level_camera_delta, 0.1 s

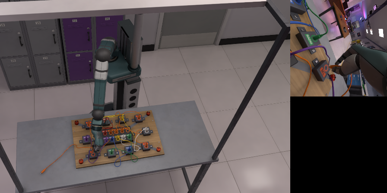R -148 1756 984, -36 89 -28, 41 -12 -90, 2, tips 16 34 124, 16 57 125, 7 45 65. Base. Camera 1846, 8 77 63, 100 -10 0

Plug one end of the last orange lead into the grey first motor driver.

R501505502500500500498t501506498i501494498m500500499 B500500500
